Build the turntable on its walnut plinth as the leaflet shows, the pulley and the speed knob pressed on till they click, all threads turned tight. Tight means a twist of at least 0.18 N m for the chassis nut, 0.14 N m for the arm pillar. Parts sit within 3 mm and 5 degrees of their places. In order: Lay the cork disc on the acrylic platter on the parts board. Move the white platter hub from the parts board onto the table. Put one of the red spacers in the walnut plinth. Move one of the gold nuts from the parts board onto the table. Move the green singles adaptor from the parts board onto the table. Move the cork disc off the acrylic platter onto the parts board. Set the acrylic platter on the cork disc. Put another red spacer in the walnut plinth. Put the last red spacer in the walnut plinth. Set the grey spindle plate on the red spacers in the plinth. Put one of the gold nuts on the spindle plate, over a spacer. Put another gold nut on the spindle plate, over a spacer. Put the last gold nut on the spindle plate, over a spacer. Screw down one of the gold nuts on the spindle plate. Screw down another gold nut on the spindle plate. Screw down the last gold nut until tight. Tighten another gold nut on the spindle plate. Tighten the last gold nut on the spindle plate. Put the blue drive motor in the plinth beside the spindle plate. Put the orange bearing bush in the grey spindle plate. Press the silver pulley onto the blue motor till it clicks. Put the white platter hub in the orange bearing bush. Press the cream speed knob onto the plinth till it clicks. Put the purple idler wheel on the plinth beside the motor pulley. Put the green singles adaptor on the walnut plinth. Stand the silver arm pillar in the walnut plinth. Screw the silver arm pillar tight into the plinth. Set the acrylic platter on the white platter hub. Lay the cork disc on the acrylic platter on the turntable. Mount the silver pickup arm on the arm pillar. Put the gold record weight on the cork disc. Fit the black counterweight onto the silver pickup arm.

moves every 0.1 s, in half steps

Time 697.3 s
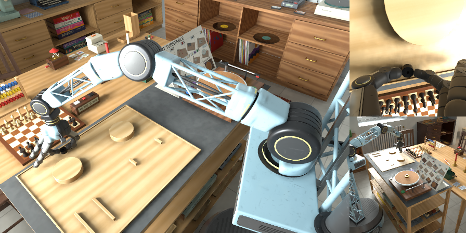C542 R368717435495600496419494441026t500474658i530622659m500524660r470623658e472594421

Rt500507495i500498502m500484492r500496503
Rt500512493i500494505m500478488r500493506
Rt500511494i500492506m500481490r500494505
Rt500514494i500492506m500480491r500495504
Ri500494504r500495503
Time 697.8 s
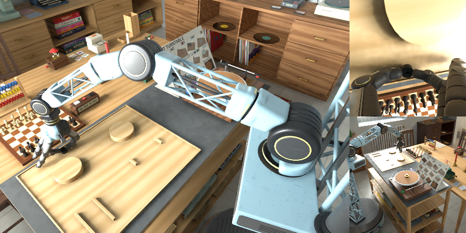C542 R368717435495600496419494441022t500475657i530611668m500521658r470613667e472594421

Ri500498501r500496503
Rt500514493m500479490r500497502
Ri500503498r500495503
Rr500498501
R500498500i500504497r500498501
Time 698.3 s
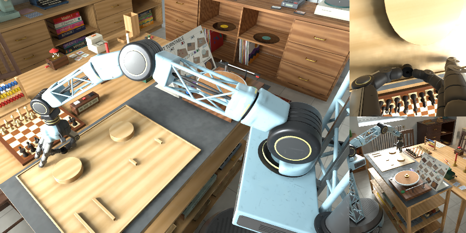C542 R368717435495600496419494441021t500476658i530604673m500520659r470606671e472594421

R500496500r500497502
R500492500
R500488500
R500484500t500515492m500478488r500499500
R500480500
